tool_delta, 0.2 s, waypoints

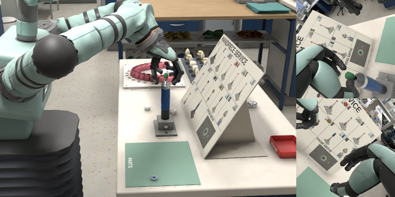R 48 417 1071, 0 100 0, 100 0 6, 36, tips 13 15 105, 20 64 105, 5 64 105. L 56 452 1205, 0 100 0, -85 0 52, 13, tips 14 -21 90, 14 -57 91, 5 -37 62. Base. Camera 642, 0 40 91, 100 0 0

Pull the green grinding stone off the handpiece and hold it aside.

R500500500t500500500i500500499m500500500 L500498514500500500501t500501500i499499500m500500500 B500500500
